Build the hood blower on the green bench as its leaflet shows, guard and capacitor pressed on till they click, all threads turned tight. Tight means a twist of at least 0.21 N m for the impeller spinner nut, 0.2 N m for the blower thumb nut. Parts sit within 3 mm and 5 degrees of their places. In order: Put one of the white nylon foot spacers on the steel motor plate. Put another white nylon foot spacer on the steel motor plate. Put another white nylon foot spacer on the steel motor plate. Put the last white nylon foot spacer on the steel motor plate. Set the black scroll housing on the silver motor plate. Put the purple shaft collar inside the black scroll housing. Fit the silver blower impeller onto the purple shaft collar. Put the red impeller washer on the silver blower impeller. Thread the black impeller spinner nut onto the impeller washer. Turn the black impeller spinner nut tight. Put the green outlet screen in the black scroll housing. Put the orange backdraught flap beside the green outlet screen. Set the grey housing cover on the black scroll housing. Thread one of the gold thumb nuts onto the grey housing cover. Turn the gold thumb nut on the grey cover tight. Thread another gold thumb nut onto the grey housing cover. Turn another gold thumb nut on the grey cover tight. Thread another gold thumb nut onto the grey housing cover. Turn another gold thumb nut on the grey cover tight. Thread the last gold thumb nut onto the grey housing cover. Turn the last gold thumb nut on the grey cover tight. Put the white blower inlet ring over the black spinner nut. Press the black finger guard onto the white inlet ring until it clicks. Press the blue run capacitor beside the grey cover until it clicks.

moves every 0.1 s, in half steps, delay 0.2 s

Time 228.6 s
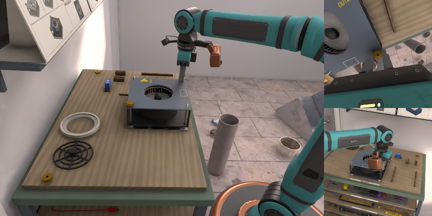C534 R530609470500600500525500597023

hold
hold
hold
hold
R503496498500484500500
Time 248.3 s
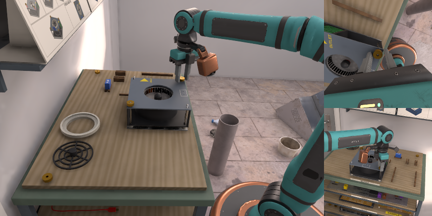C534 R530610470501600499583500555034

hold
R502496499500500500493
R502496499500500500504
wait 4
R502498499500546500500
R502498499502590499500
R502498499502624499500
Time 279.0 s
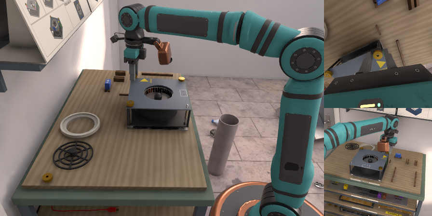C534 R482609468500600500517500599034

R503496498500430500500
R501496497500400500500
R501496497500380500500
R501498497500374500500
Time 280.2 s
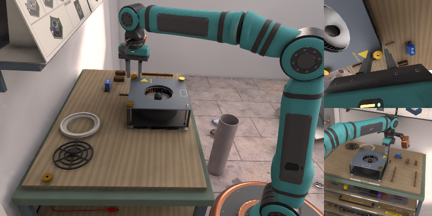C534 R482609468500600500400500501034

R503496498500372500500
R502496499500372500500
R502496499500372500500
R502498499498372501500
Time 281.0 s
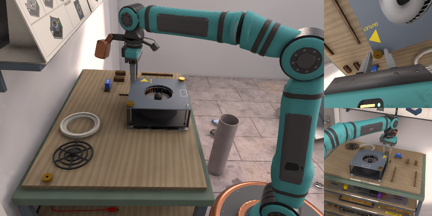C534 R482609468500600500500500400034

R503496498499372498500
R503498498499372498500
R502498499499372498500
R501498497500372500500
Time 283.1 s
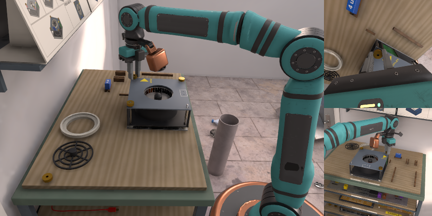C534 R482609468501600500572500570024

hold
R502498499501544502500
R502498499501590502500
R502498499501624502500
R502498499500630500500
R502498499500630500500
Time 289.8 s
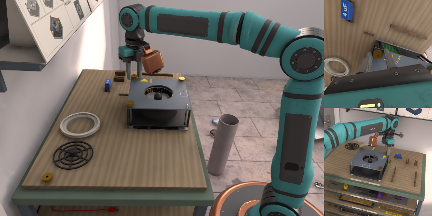C534 R482609468500600500579500561034

R502496499502498499485
R502498499
hold
hold
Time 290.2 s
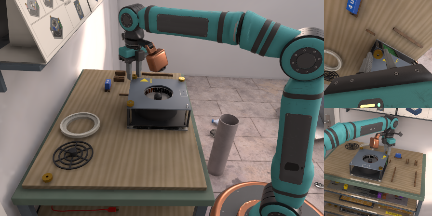C534 R482609468501600501571499570025

hold
R502498499500500500493
hold
R502498499500500500504
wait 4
R502498499500546500500
R502498499501590502500
R502498499501624502500
R502498499501630502500
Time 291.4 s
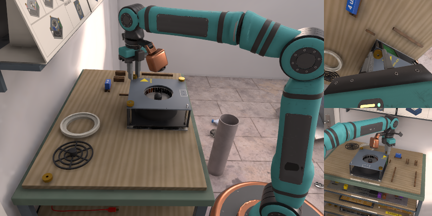C534 R482609468501600500575499566024

R502498499501632502500
R502498499501632502500
R502498499501632502500
R502498499501630502500
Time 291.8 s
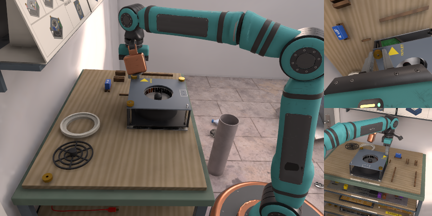C534 R482609468501600500600499494024

R502498499501630502500
R502498499501632502500
R502498499501632502500
R502498499501632502500
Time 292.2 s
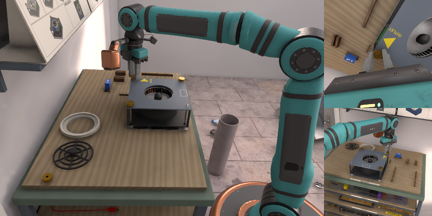C534 R482609468501600500557499418024

R502498499503630501500
R502498499503632501500
R502498499503632501500
R502498499503632501500
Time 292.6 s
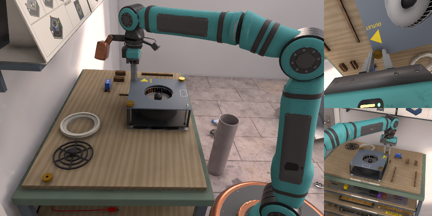C534 R482609468500600499490499401024

R502498499503630501500
R502498499502630499500
R502498499502632499500
R502498499502632499500
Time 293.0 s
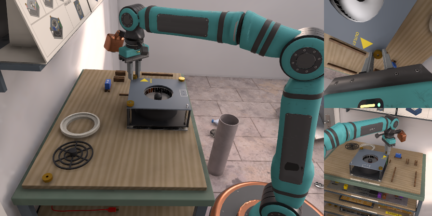C534 R482609468500600500421500439024

R503498498502632499500
R502498496502630499500
R502498496502630499504
R501498497500632500500
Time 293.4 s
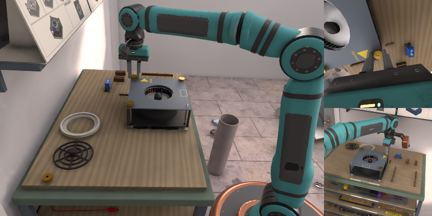C534 R482609468500600500401500515023

R501498497500632500500
R501498497500632500500
R501498497500630500500
R501498497500624500500
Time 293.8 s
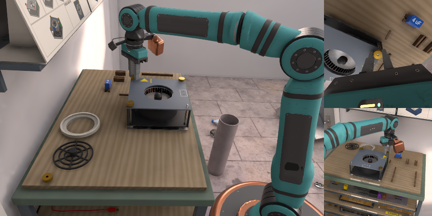C534 R482609468500600500442500582023

R501498497500586500500
R502498499500544500511
hold
hold
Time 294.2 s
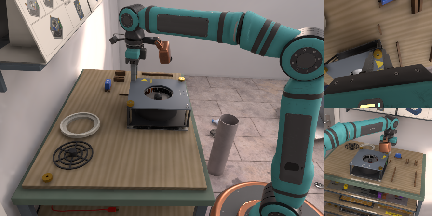C534 R482609468500600500512500599023

hold
hold
hold
R501498497501456502500
R501498497500410500500
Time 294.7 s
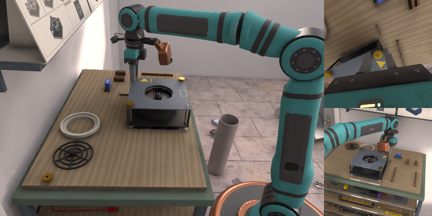C534 R482610468500600500517500599034

R501498497500376500500
R502496499500370500500
R503496498500368500500
R503496498500368500500
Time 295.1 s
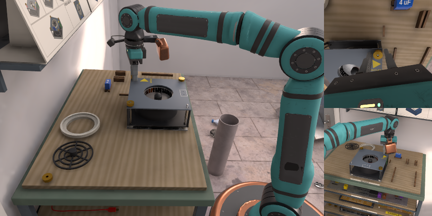C534 R482610468501600500465500594034

R502498496500368500500
R501498497501370502500
R501498497501370502500
R502496499501368502500
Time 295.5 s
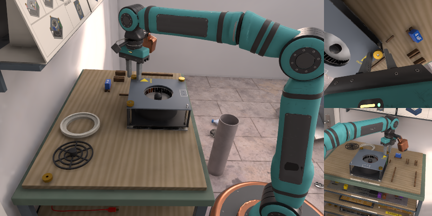C534 R482610468501600500408501540034

R503496498500368500500
R503496498500368500500
R503498498500370500500
R502498499500370500500
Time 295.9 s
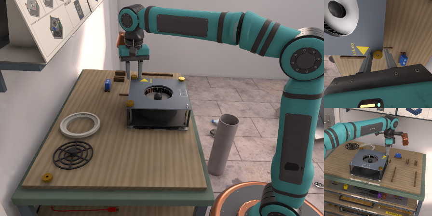C534 R482610468501600500408501461034

R502498499500370500500
R502496499500368500500
R502496499498368501500
R502496499498368501500
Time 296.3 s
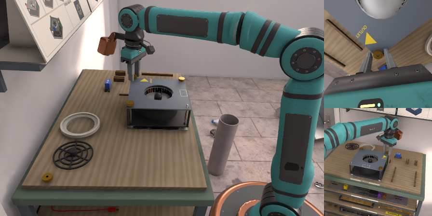C534 R482610468501600501464501407034

R501498497499368498500
R502498496500368500500
R502498496500370500500
R503496498500370500500
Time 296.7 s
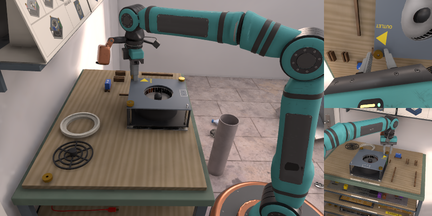C534 R482610468500600501543500410034

R502496499499370498500
R502496499499368498500
R502498499499368498500
R502498499500368500500
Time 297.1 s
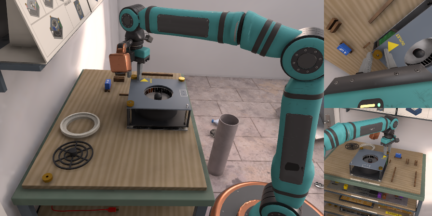C534 R482609468500600500595500468034

R501498497500370500500
R501496497500376500500
R501496497502414499500
R503496498502456499500
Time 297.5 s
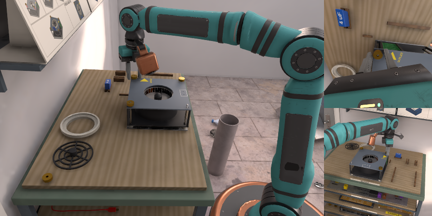C534 R482610468500600500589500546034

hold
R503498498500498500485
hold
R501498497
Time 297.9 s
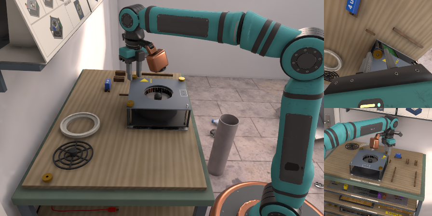C534 R482609468500600501571500570034

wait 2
R502498499500502500493
hold
R502498499500500500504
hold
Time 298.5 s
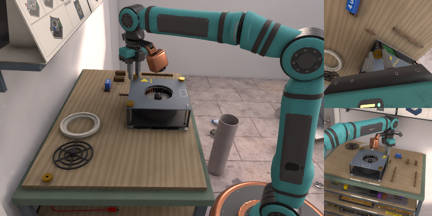C534 R482610468500600500572500570024

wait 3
R502498499500546500500
R502498499500590500500
R502498499500624500500
R502498499501630502500
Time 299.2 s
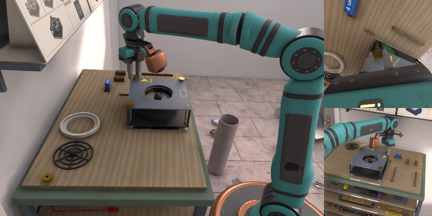C534 R482610468500600500581500559024

R502498499501632502500
R502498499501632502500
R502498499501630502500
R502498499501630502500
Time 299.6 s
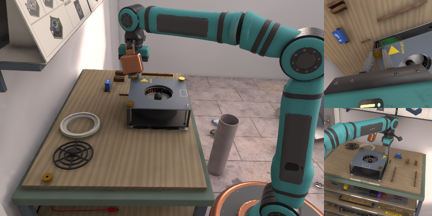C534 R482610468501600500599500484024

R501498497501630502500
R501498497501632502500
R501498497501632502500
R501498497501632502504
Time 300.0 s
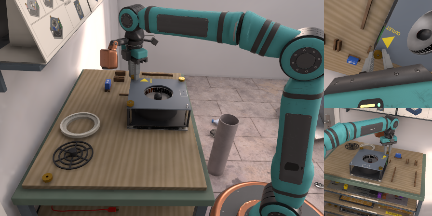C534 R482610468501600500557500418023

R502498499501632502500
R502498499503632501500
R502498499503632501500
R502498499503630501500
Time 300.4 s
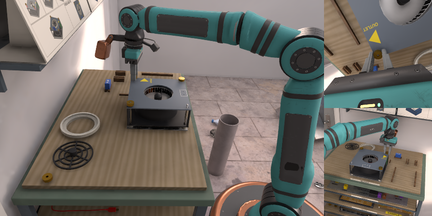C534 R482610468500600500480500402023

R502498499503630501500
R502498499503630501500
R502498499502632499500
R502498499502632499500
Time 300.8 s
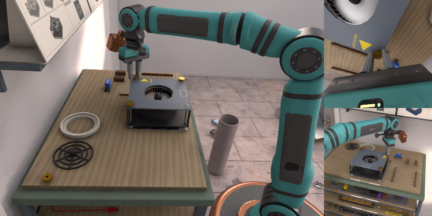C534 R482610468500600500415500447023

R502498499502632499500
R502498499502632499500
R502498499502632499500
R502498499502632499500
